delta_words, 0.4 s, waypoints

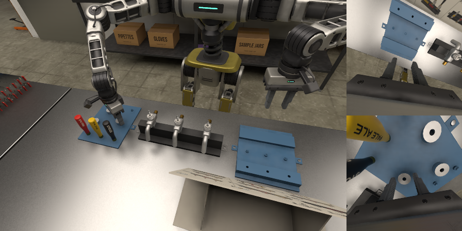R -291 614 567, 0 100 0, -62 0 79, 46. L 292 441 437, 0 100 0, -99 0 12, 40. Base. Camera 1498, -6 73 68, 100 8 0

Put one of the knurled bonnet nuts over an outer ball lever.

R down 11 tipaway 0 L tipaway 0 B500500500
